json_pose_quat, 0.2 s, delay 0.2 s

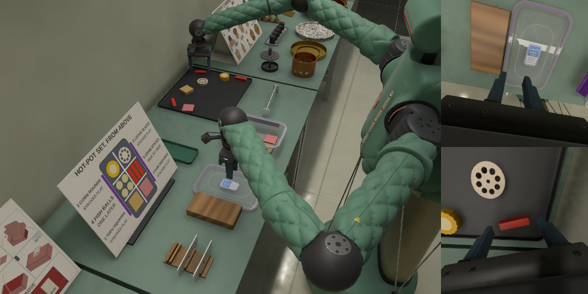R 957 -438 862, 0 0 -100, 99 15 0, 80. L 603 332 962, 0 -1 -100, -14 -99 1, 31. Base. Camera 408 1195 1863, 19 -72 -67, -97 -26 0
{"right": {"position": [0.957, -0.438, 0.862], "rotation": [0.000, 0.652, 0.758, 0.000], "gripper": 0.080}, "left": {"position": [0.603, 0.332, 0.962], "rotation": [0.003, 0.997, -0.071, -0.001], "gripper": 0.031}, "base": [0.000, 0.000, 0.000]}

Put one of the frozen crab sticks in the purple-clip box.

{"right": {"position": [0.956, -0.438, 0.846]}}
